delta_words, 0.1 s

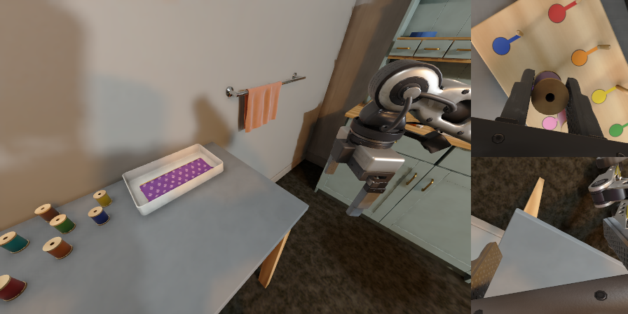R 233 261 238, 0 100 0, -9 0 -100, 108. L -737 340 -51, -27 96 -1, -7 -1 100, 32. Base. Camera 423, 0 60 80, 100 0 0

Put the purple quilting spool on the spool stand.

L left 1 down 3 away 1 close 4 B500500500
